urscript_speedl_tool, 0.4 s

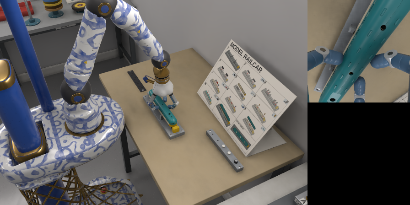R 16 895 963, 4 100 2, 91 -5 41, 41, tips 0 -33 134, 22 14 132, -22 14 132. Base. Camera 950, -2 67 74, 100 3 0

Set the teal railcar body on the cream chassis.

speedl(in_tool([0.000, 0.000, 0.003, 0.00, 0.00, 0.00]), a=5)
rq_move(174)
set_thumb([0.000, -0.021, 0.013])
set_index([0.009, 0.010, 0.004])
set_middle([-0.010, 0.011, 0.004])
set_base([0.000, 0.000, 0.000])
